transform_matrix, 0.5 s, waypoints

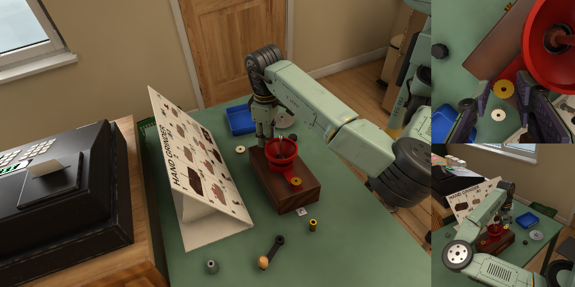R 593 -214 108, 0 0 -100, 85 53 0, 34. Base. Camera 915 273 672, -23 -69 -69, -87 46 -17
matrix: -0.533 0.846 -0.004 0.593 0.846 0.533 -0.002 -0.214 0.001 -0.004 -1.000 0.108; gripper: 0.034
base: 0.000 0.000 0.000

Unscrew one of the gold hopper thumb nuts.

gripper: 0.000
